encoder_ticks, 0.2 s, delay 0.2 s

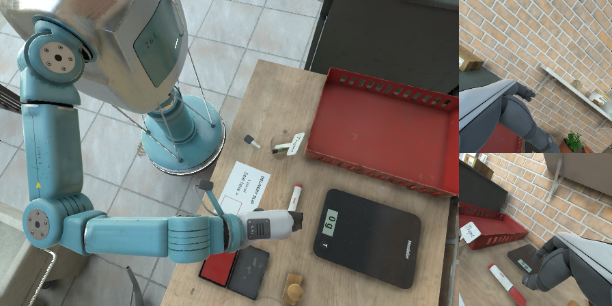R joints 45 64 -26 97 81 -44 1, 602 -344 112, 30 32 -90, 89 25 38, 19, tips 15 23 125, 15 71 126, 6 44 74. L joints 79 21 -33 136 32 -89 125, 474 14 412, 35 -93 -15, -94 -35 -5, 96, tips 15 12 123, 21 -106 124, 4 -106 125. Torso joints 245. Camera 557 -419 679, -19 28 -94, 93 35 -9
2563,2773,1753,3153,2975,1549,2056,19,15,23,125,15,71,126,6,44,74,2944,2292,1669,3600,2417,1039,3471,96,15,12,123,21,-106,124,4,-106,125,245

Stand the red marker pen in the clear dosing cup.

2624,2712,1741,3001,3062,1445,2076,19,15,24,124,15,71,126,6,44,74,2944,2292,1669,3600,2417,1040,3470,96,15,12,123,21,-106,124,4,-106,125,245
